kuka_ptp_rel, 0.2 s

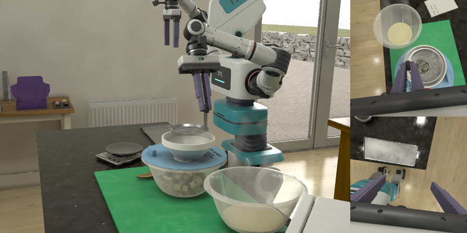R joints -7 143 51 89 149 -114 41, 300 -250 435, 0 0 -100, 0 -100 0, 128. L joints 139 59 -118 79 -97 114 97, 448 543 297, 0 44 -90, 100 0 0, 11. Torso joints 388. Base. Camera 961 1747 590, -32 -92 -24, -95 32 1

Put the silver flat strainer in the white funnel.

L: PTP_REL {A1 -0.69, A2 0.79, A3 -0.06, A4 1.24, A5 -0.21, A6 -0.68, A7 0.87}
L: GRIP(0.0)
